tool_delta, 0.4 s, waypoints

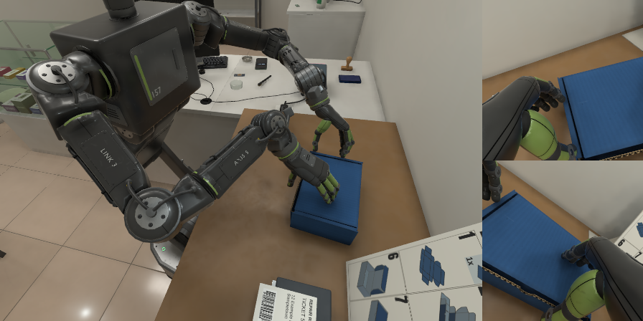R 155 519 392, 5 100 -2, 92 -6 -38, 88, tips 15 -5 125, 21 98 127, 4 100 125, -13 100 121, -27 98 105. L 241 519 531, -16 90 -40, -96 -6 26, 66, tips 9 -8 124, 21 -89 125, 4 -88 125, -13 -89 122, -27 -90 109. Base. Camera 609, -4 72 69, 100 6 0

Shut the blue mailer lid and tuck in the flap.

R501500501501500500502t500499500i500505498m500500500r500500500l500501500 L499499502502500501503t506503500i500501500m500501500r500501500l499501501 B500500500
